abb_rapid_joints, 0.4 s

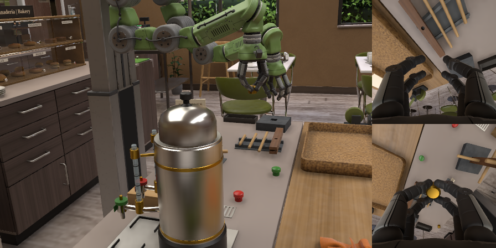R joints -1 -2 80 34 122 146 -85, 546 -188 1056, 0 0 -100, -88 -47 0, 2, tips 19 -9 145, 18 8 145, -18 7 144, -18 -9 145. L joints -14 23 16 72 119 136 104, 590 116 959, 10 14 -98, -82 57 0, 34, tips 19 25 147, 18 -25 146, -18 -25 147, -18 25 147. Torso joints 811. Base. Camera 799 -1468 1331, -35 89 -29, 93 35 -5
T_ROB_R: MoveAbsJ [-1.1,-2.0,79.6,34.4,121.8,145.8,-85.3], vmax, fine, tool0;
T_ROB_R: g_MoveTo 1.7;
T_ROB_R: Set_thumb [19.5,-9.5,145.2];
T_ROB_R: Set_index [18.4,8.2,145.3];
T_ROB_R: Set_middle [-18.4,6.5,144.4];
T_ROB_R: Set_ring [-18.4,-9.3,145.5];
T_ROB_L: MoveAbsJ [-13.7,23.0,15.5,72.4,119.0,136.2,104.3], vmax, fine, tool0;
T_ROB_L: g_MoveTo 33.8;
T_ROB_L: Set_thumb [18.6,24.8,146.6];
T_ROB_L: Set_index [18.4,-25.0,146.4];
T_ROB_L: Set_middle [-18.4,-24.8,146.7];
T_ROB_L: Set_ring [-18.4,24.7,147.0];
Set_torso [811.3];
Set_base [0.0,0.0,0.0];

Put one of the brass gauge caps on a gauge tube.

T_ROB_R: MoveAbsJ [0.1,1.4,83.2,28.2,119.9,148.0,-94.0], vmax, fine, tool0;
T_ROB_R: g_MoveTo 0.0;
T_ROB_R: Set_thumb [18.9,-2.6,142.2];
T_ROB_R: Set_index [18.4,-5.0,138.7];
T_ROB_R: Set_middle [-18.4,-4.2,139.0];
T_ROB_R: Set_ring [-18.4,4.7,138.5];
T_ROB_L: g_MoveTo 33.5;
T_ROB_L: Set_thumb [18.6,24.9,146.5];
T_ROB_L: Set_index [18.4,-25.1,146.3];
T_ROB_L: Set_middle [-18.4,-24.7,146.6];
T_ROB_L: Set_ring [-18.4,24.8,147.0];
Set_base [0.0,-0.1,0.0];
